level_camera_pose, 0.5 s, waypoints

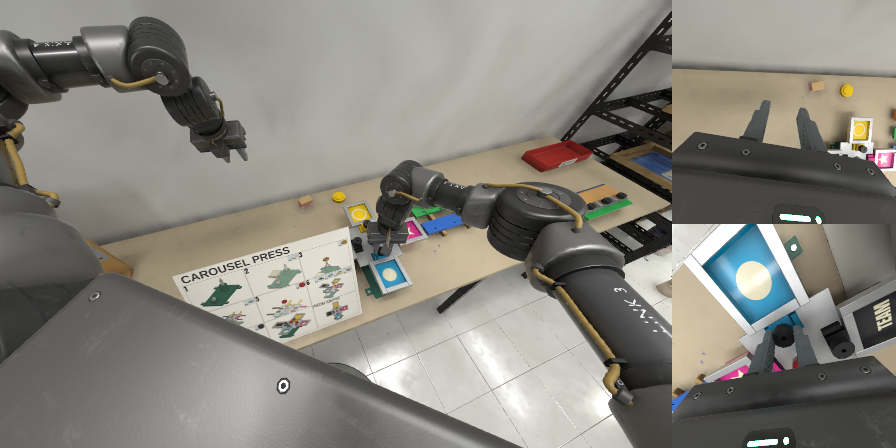R 149 623 384, 0 100 1, -100 0 0, 27. L -280 375 535, -4 89 45, 99 -3 14, 38. Base. Head 20 52. Camera 728, 0 79 62, 100 0 0
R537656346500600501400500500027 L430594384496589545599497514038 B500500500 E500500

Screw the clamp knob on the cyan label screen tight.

R537656346500600500402500518000 E499500
